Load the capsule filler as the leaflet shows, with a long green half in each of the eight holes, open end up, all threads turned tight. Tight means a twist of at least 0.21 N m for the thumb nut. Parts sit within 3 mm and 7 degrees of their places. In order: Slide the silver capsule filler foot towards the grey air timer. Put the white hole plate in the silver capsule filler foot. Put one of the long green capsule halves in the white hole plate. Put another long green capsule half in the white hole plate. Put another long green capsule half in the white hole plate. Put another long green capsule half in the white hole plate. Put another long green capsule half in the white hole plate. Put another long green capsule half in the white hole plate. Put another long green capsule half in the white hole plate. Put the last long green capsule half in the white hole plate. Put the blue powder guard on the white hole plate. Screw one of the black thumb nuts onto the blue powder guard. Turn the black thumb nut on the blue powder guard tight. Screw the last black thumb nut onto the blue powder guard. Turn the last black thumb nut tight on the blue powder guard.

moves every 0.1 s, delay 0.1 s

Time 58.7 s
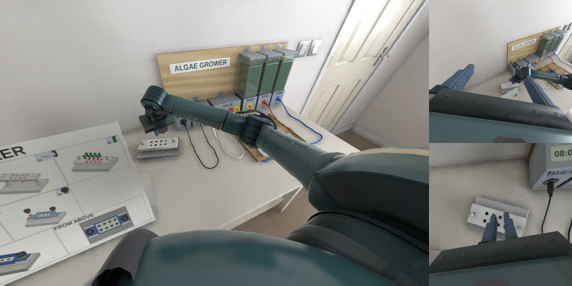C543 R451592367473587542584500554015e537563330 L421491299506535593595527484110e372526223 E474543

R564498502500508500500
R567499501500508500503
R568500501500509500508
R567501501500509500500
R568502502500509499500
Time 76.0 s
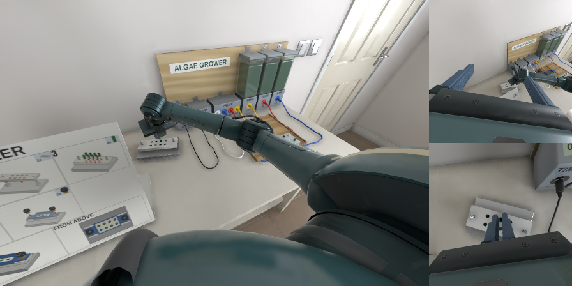C543 R443597368471586542583500556008e530565327 L421490299506535593595527484110e372526223 E474543

R502508499
R501509500
R500509500
R500508500499500500509
hold
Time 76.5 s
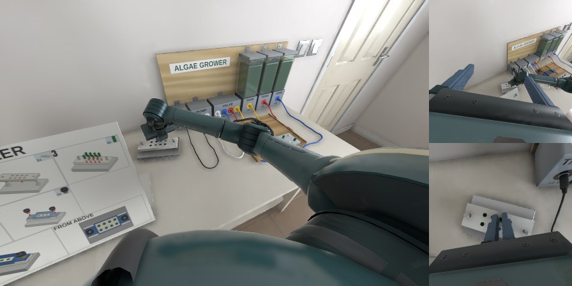C543 R443601368471586542583500556008e531567327 L421490299506535593595527484110e372526223 E474543

hold
R500502500
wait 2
R500502500500500500510
R500502500500500500509
hold
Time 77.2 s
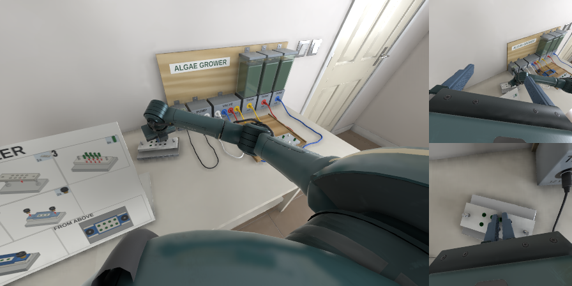C543 R443602367471586542582500557014e530568327 L421490299506535593595527484110e372526223 E474543

hold
R501497501
R501489501
R503480500
R508475500
